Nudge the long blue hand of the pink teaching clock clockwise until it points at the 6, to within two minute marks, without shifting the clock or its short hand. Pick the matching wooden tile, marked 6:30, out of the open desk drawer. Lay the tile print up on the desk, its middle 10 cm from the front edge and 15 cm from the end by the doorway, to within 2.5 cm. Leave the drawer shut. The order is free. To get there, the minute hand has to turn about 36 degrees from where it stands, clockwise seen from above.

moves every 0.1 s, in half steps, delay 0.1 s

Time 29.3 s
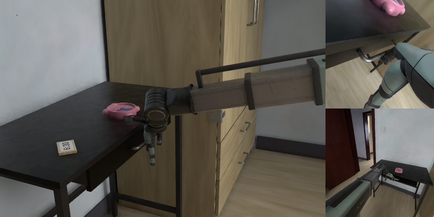C519 R491628507500600500490500600096t515488623i523596627m506606626r490540566e521572475

R493498505i502505498
R493498505i502506498
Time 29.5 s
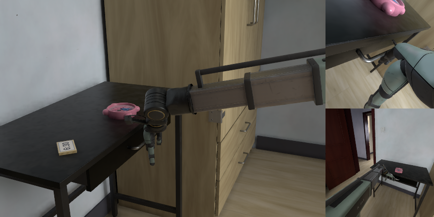C519 R491628508500600500491500600096t515487623i523597627m506606626r490540566e521572475

R493498505i502508497
R493498505i502506499
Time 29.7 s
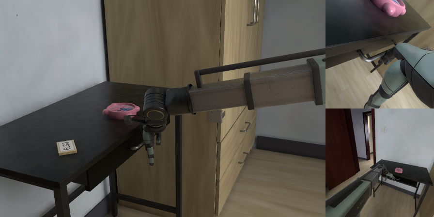C519 R490628508500600500490500600096t515487623i523598626m506606626r490540566e520572475

R493496505i502504499
R501498502500500500500i502503499
